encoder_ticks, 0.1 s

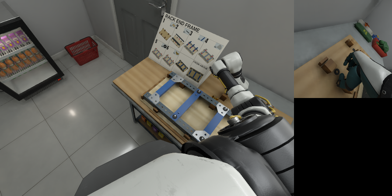R joints 9 49 60 19 -101 124, 244 -689 60, 0 1 -100, -83 -55 -1, 16, tips 17 25 106, 17 69 108, 7 44 74, -9 40 66, -21 39 59. Torso joints 440. Base. Head -26 57. Camera 54 -38 709, 48 -23 -84, -44 -90 0
2154,2605,2733,2265,901,3456,16,17,25,106,17,69,108,7,44,74,-9,40,66,-21,39,59,440,0,0,2048,1754,2701

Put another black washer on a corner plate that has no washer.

2160,2592,2717,2244,916,3452,17,17,25,106,17,68,108,7,44,74,-9,40,66,-21,39,59,440,0,0,2048,1754,2700
